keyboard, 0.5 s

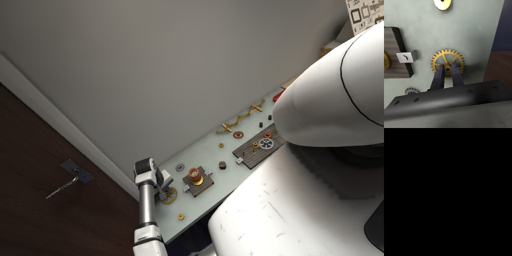R -308 725 358, 1 100 0, -74 1 -68, 17. Base. Camera 746, -18 68 71, 97 26 0

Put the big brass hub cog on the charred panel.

> d18 r82 w8 e1 x17
